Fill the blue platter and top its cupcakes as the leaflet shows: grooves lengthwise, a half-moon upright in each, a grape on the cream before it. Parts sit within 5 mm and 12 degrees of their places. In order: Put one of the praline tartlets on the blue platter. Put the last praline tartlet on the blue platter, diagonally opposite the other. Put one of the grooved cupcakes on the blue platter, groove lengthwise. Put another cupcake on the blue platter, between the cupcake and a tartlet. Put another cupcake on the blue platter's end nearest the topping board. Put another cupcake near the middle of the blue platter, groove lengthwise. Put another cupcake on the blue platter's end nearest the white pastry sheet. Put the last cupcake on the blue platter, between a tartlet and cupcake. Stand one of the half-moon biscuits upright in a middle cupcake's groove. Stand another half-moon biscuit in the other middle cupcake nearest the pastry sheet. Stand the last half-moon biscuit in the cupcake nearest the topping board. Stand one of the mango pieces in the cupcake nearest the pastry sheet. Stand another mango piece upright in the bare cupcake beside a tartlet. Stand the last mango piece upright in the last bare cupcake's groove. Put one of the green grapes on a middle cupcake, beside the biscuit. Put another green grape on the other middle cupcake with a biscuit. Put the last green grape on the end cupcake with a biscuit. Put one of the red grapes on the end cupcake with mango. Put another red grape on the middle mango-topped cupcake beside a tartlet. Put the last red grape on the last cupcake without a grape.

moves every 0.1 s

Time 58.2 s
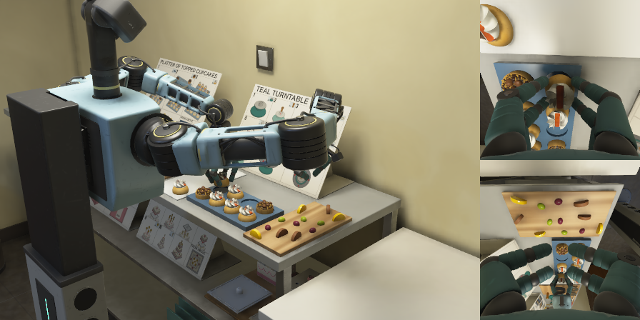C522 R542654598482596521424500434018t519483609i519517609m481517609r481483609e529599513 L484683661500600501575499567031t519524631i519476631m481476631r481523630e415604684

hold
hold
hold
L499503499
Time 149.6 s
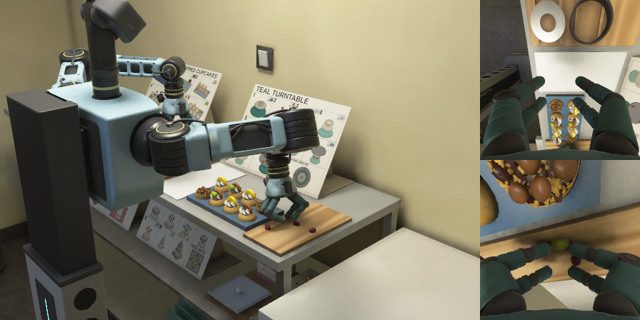C522 R530692603513595473590500543021t519481609i519518609m481519609r481481609e530605549 L449654681500600500576500565043t519530631i519470631m481470631r481529631e373598688

hold
hold
R500503499t500500501i500501501
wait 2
R500500499
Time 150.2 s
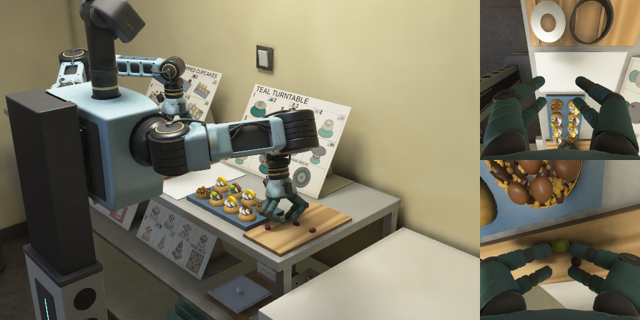C522 R530693603513596474590500544020t519482608i519518608m481519609r481481609e530606549 L449654680500600500576500565043t519530631i519470631m481470631r481529631e373598688

R500497499
Rt500499502i500501502
R500499499
R500502499t500500501i500499500
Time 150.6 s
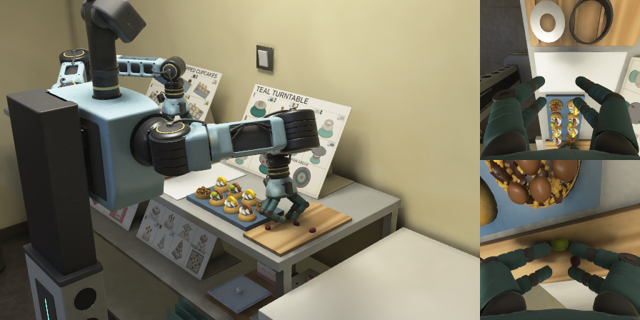C522 R530692603513596474590500544022t519481610i519519610m481519609r481481609e530606549 L449654681500600500576500565043t519530631i519470631m481470631r481529631e373598688

R500504499t500500499i500500499
hold
R500504499
hold
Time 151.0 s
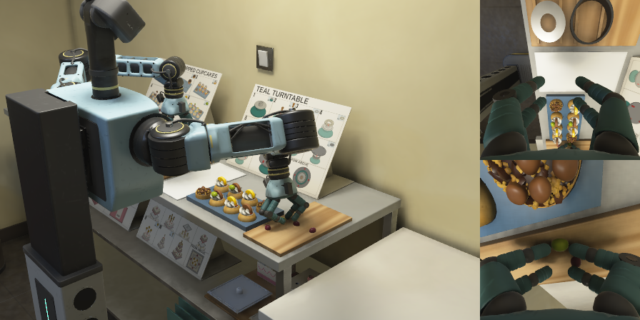C522 R530693603513596474590500544021t519481608i519518608m481519609r481481609e530606549 L449654681500600500576500565043t519530631i519470631m481470631r481529631e373598688

Rt500500501i500500501
hold
Rt500500502
R500501499i500500502e499498503
R500498499e499496503
R500497499
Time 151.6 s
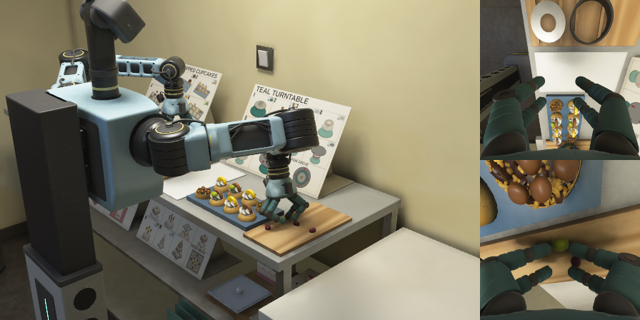C522 R530692603513596474590500544020t519482609i519518609m481519609r481481609e530605549 L449654681500600500576500565043t519530631i519470631m481470631r481529631e373598688

R500498499
R500501498
R500503498i500500499
R500504498t500500499
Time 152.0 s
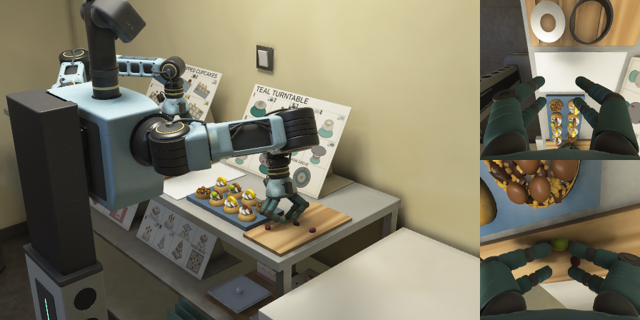C522 R530692603513596474590500544020t519482609i519518609m481519609r481481609e530605549 L449654681500600500576500565043t519530631i519470631m481470631r481529631e373598688

R500504499
Rt500499500
R500503499
Rt500499501
Ri500501501
Rt500504501i500496501m500495500r500505500
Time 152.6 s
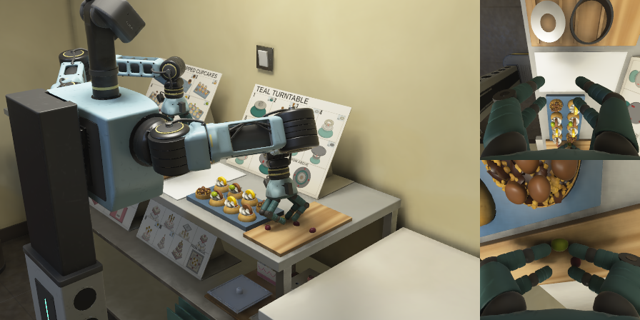C522 R530693603513596474590500544020t519482608i519518608m481518609r481481609e530605549 L449654681500600500576500565043t519530631i519470631m481470631r481529631e373598688

hold
Rt500504501m500495500r500505500
Rm500495500r500505500
Rt500499501i500501501m500495500r500505500
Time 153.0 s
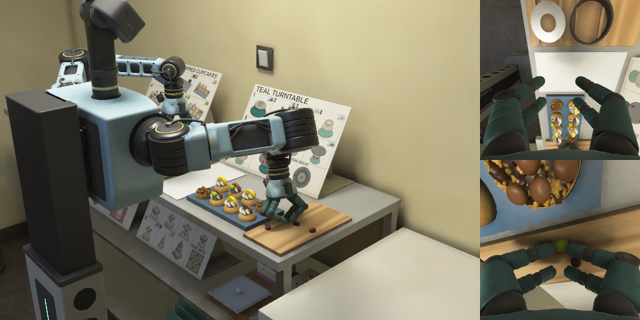C522 R530693603513596474590500544013t519486608i519515608m481512609r481488609e530605549 L449654681500600500576500565043t519530631i519470631m481470631r481529631e373598688

Rm500495500r500505500
Rm500495500r500505500
Rm500495500r500505500
Rm500499500r500501500
Rt500502499i500497498m500497497r500503497
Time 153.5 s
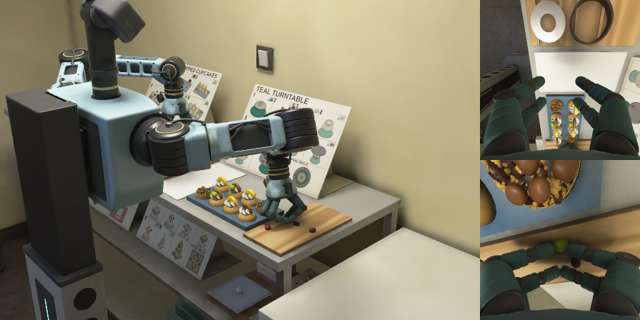C522 R530693603513596474590500544013t519485608i519515608m481507609r481493609e530605549 L449654681500600500576500565043t519530631i519470631m481470631r481529631e373598688

Ri500497499
Ri500496499
Rt500502500
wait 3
R500500499
hold
R500499499
hold
R500499498
R500498498
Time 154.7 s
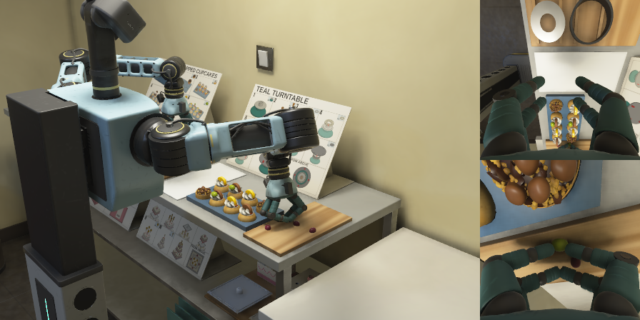C522 R530693603513596473590500544012t519486608i519514608m481506608r481494608e530605549 L449654681500600500576500565043t519530631i519470631m481470631r481529631e373598688

hold
R499497499
R499496499
R499495499
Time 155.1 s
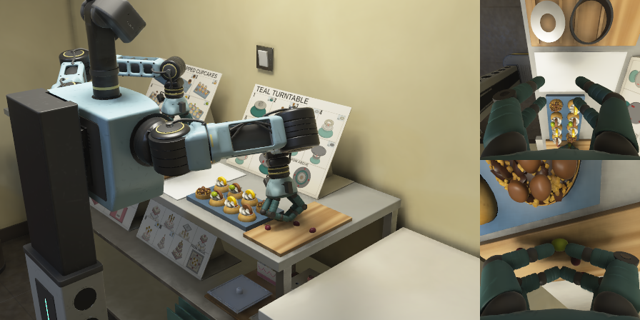C522 R530692603513596473590500544012t519486608i519514608m481506608r481494608e530605549 L449654681500600500576500565043t519530631i519470631m481470631r481529631e373598688

R500494499
hold
hold
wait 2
R499497499
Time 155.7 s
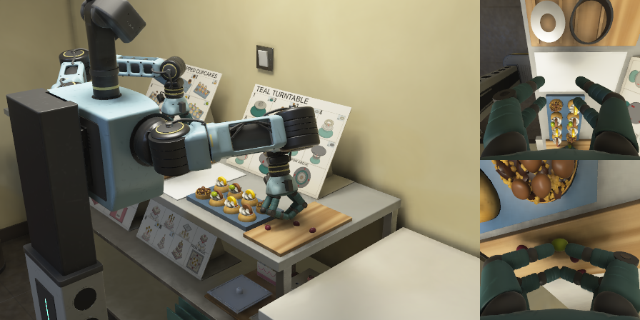C522 R530691603513596473590500544012t519486608i519514608m481506608r481494608e530604549 L449654681500600500576500565043t519530631i519470631m481470631r481529631e373598688

R499494499
R499487499
R498481499500498500500
R497476500500494500500
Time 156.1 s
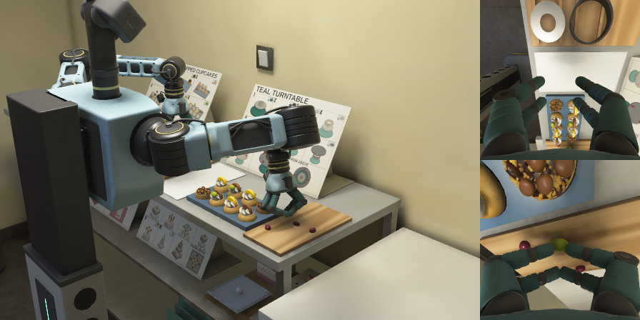C522 R530687603513596474590500544012t519486608i519514608m481506608r481494608e530603548 L449654681500600500576500565043t519530631i519470631m481470631r481529631e373598688

R495475501500490500500
R492478502500486500500
R491482503500482500500e498488501
R489489503500479500500
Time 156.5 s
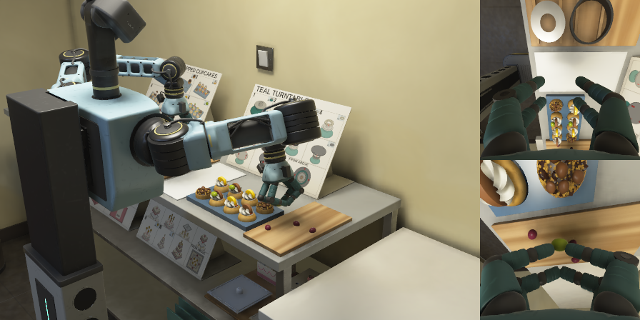C522 R528680604517596476583500556012t519486608i519514608m481506608r481494608e530599546 L449654681500600500576500565043t519530631i519470631m481470631r481529631e373598688

R489494503500478500500
R488498503500478500500
R489499503500478500500
R488500503500478500500
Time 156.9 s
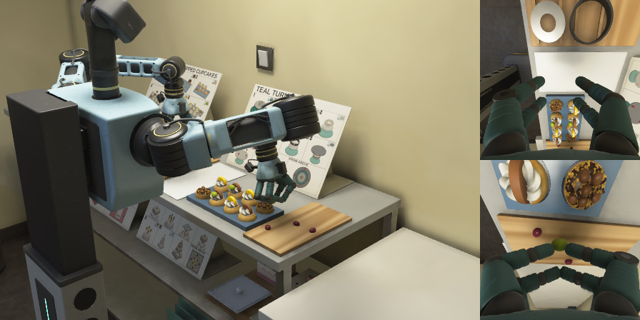C522 R525678605522596481566500575012t519486608i519514608m481506608r481494608e529597547 L449654681500600500576500565043t519530631i519470631m481470631r481529631e373598688

R488500503500478501500
R488500503500478501500
R489500503500477500500
R489500503500477500500e499495501
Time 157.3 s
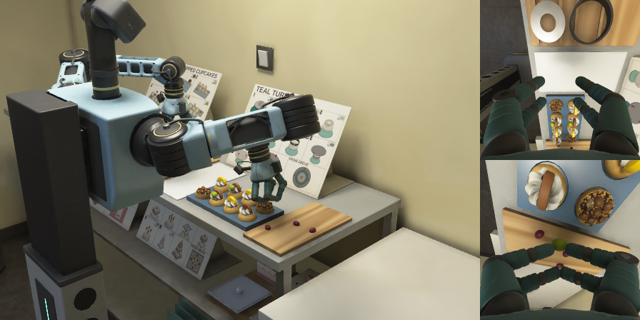C522 R521679607526596487544500590012t519486608i519514608m481506608r481494608e529597547 L449654681500600500576500565043t519530631i519470631m481470631r481529631e373598688

R489499503500478500500
R488499503500478500500
R489499503500478500500
R489500503500477500500
